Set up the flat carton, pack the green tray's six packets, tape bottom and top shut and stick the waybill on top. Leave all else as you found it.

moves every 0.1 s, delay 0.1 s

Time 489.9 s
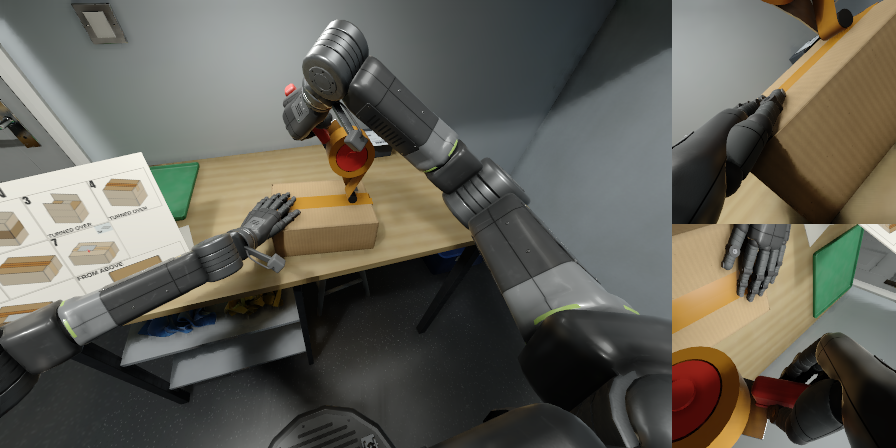C546 R489564384525552582413549496013t515531624i518561626m504557624r488551621l471557608e560564329 L464625361513589543473545415030t556396574i527357597m504347602r482356598l460377585e392585267 E483543

R463501495 Li501499497r500503504
R463500494500500501500 Li501499497
R463500494 Li501499496
R463500494500500501500 Li501498495
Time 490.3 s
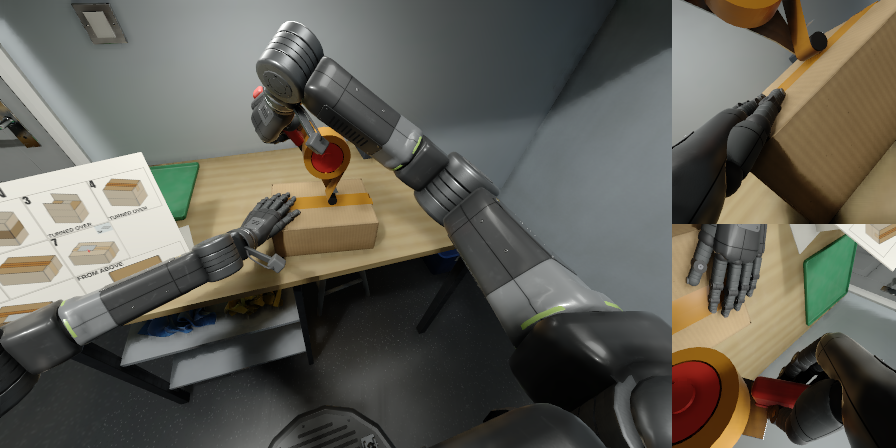C546 R472564382525551582414550495013t515531624i519561626m503556624r488552621l471558608e544562329 L465625360513590543473545415030t556396574i527355595m504346601r482355597l460377585e392585267 E483543

R466500495 Li501498494
R478500497 Lt499500501i499500500
R491500499 Li499500501
Lm501507508
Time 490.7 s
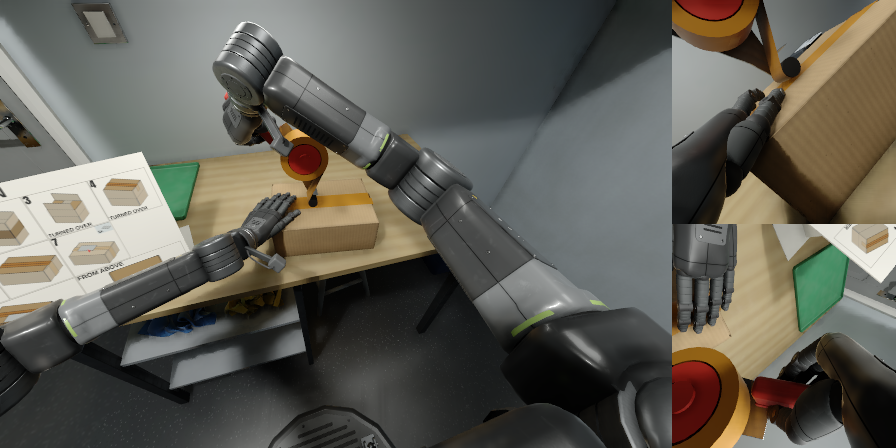C546 R463564380526551582414551496013t515531624i519561626m503556624r488552621l471558608e537560328 L465625360513590542473544414031t556396574i527354592m504346601r482354597l460377585e393585268 E483543

Rt506537483i500477490r499498499l501498500 Lt498500502i500502504
Lt500501502m501508508
R506495501500500502500 Lt499501502m501508508
R517487502500500504500i504476490m502491495r500501500 Lt497500502
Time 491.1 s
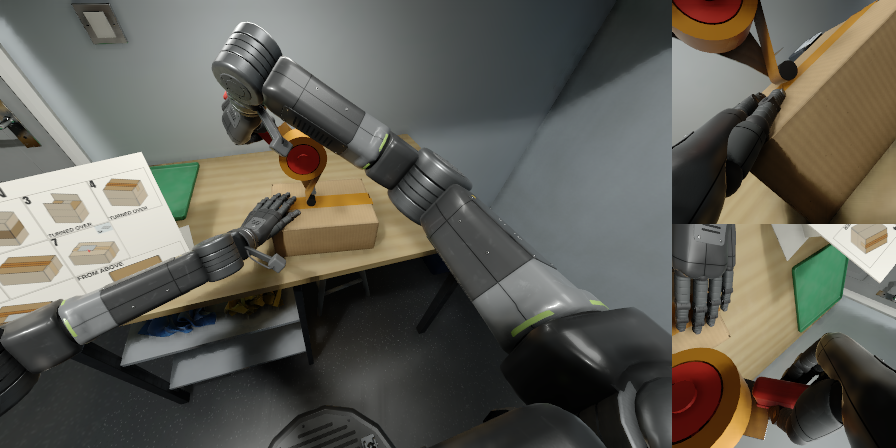C546 R464564380525552582413550495013t514531624i515561625m503557624r487551620l470558609e537560328 L465625360513590542473544414030t556396574i527355595m504346601r482355597l460377585e392585268 E483543

R528481504499500508500 Lt498501501i500501502m501508508
R535481504498500513500
R537483505498500517500t498535483i491478491m500496497r501499500l500499500 Li499502502
R537485504498500520500 Lt499500501i499503503r500504504
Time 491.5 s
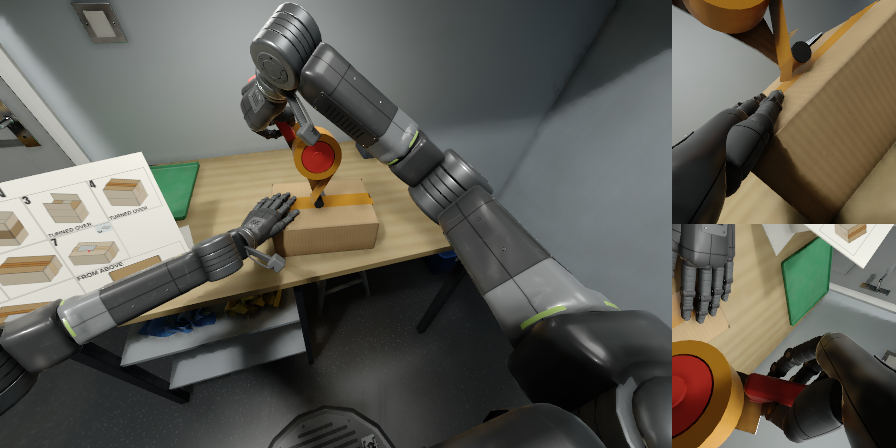C546 R475558382517557581407535494011t522531624i529561626m504552622r488552620l472557609e549563329 L465625360513590542473544415030t553396574i527356596m505347602r483355597l460377585e392585267 E483543

R536485504498500520500t497536483m500498499l501498500 Lt500500501
R536486504497500520500t497533484i497473488m501495497 Li499502501m500508508r500504504
R539488505497500520500t496530485i498470487r500501500
R543492505497501520500
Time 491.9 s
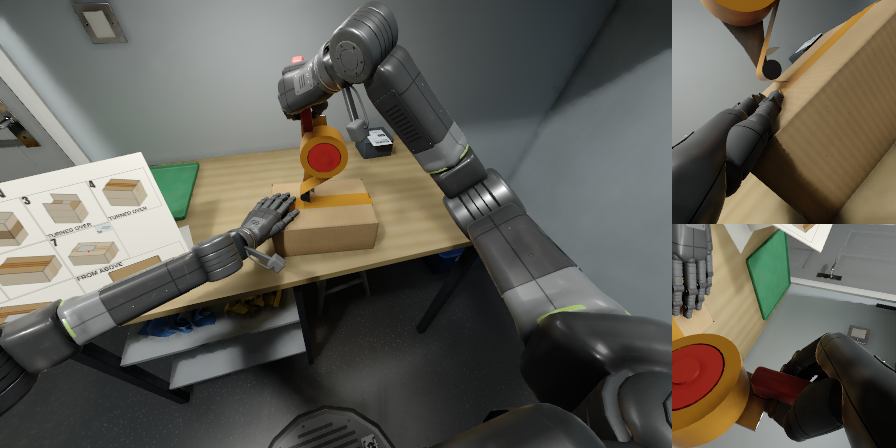C546 R487554383501561579401511493010t520535623i518565626m503555623r488551620l473555609e561568328 L464625360513589543473545415029t554396575i527356596m504347602r482355597l460377585e392585267 E483543

R547494506497501519500 Li500502502
R550495506497500519500t496532485i497472489r500498499 Lm501508509
R551496507497500520500t497534484i495475490m501495498
R551497506497500520500
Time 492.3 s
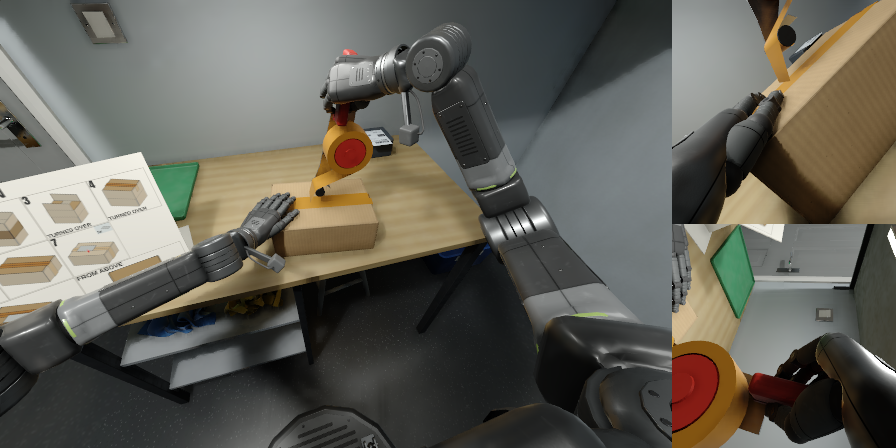C546 R507552386482562576402480494011t516532624i517563626m504554623r488550620l473555609e581579320 L464625360513589543473545415029t554396575i526357596m504346602r482355597l460377585e392585267 E483543

R551498506497500520500i502472488 Lt501500501
R552497506497500520500t501529486i504472488m500496499l500499500 Lm501507508
R554498507497501519500 Lt502501500
R558500508497501519500t501528487i499479492l499498499 Lt502501500m501506507
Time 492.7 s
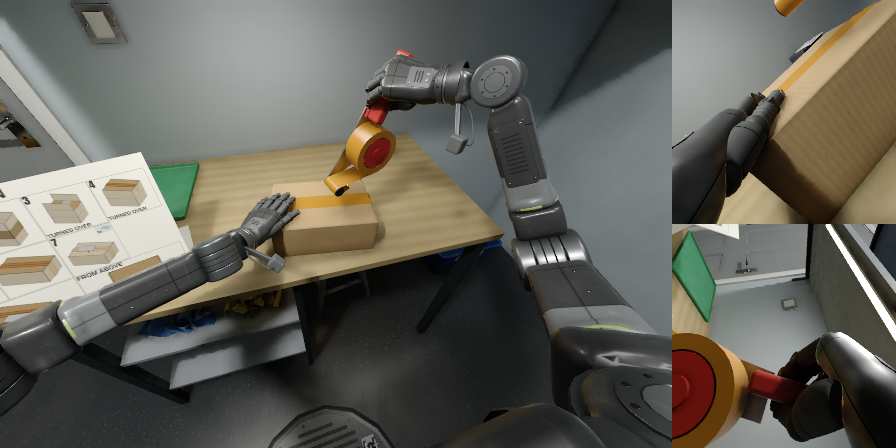C546 R528551389466558574411454496000t515538622i521557624m505549621r488550619l473556609e593587310 L464625360513589543473545415029t555396574i526357596m504346602r482355597l460377585e392585267 E483543

R547501506498500514500 Lm501508508
R526500503499500508500i500478491l499498500 Li500501503m501507508
R506498500i503475489l499499500
Lm501507507
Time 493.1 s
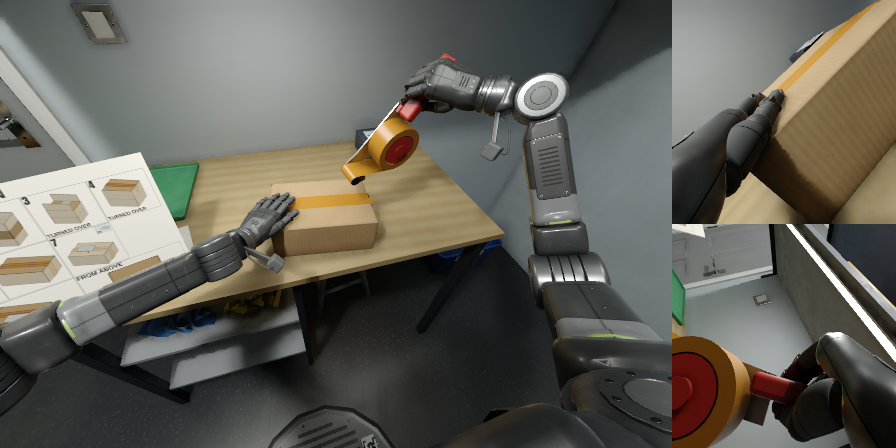C546 R540552391458554573419442496000t514538622i521557625m505548621r488549619l473555609e596590305 L464625360513589543473545415030t555396574i527356596m505346602r483355597l460377585e391585267 E483543

Ri499478491l499497500 Li500501501m500508508
Li500501502m500507507
Lm500506506
R507505503497503502500i501476490l499497499 L499504497m500506505e500491505
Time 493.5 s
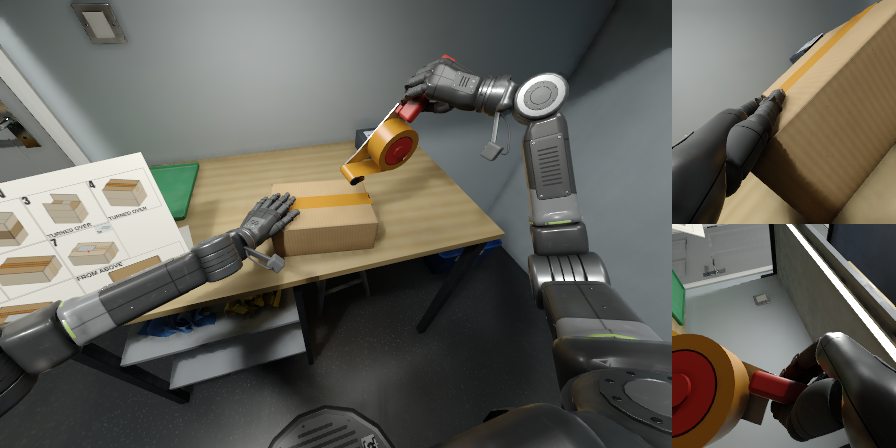C546 R540552391459554573418442496000t514538622i518558625m505548621r488549619l471554609e596590306 L464625361513589543473545415030t556396574i527356597m504347603r483356598l460377585e392585267 E483543

R522515508493508505500 L499493496i500501501m500506505r500503503e497484506
R536525513489512508500 L498481495i501500500m500506504
R541527514488513510500 L498473494t499500500i500500499m500503502r500500501
R541526513488513510500 L496469487m500500498r500497497
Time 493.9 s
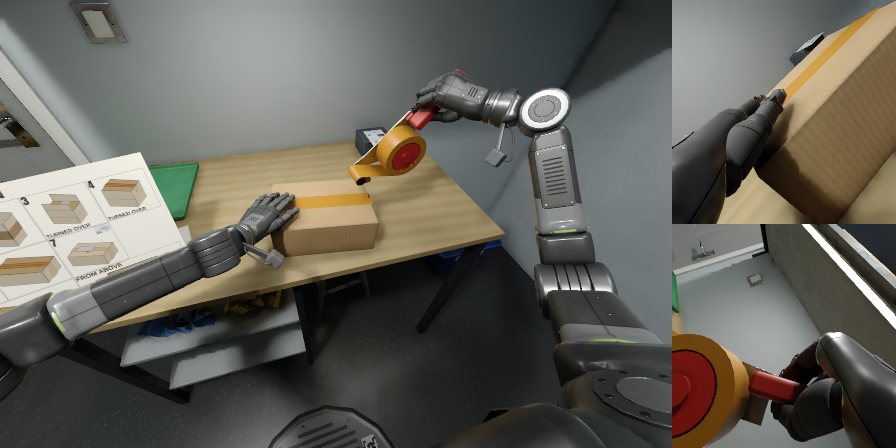C546 R552561395463560571425436515000t514537622i519557625m505548621r488549619l471552608e599593300 L464619359512591540473542413027t557397575i527357598m505353609r483358601l460377585e390580267 E483543

R540526513488513509500 L493471476t499499500m500494494
R540528513487514509500 L490473465
R540527513487514509500 L489475460e478486479
R539528514487514510500 L491480466m500498498e482487483
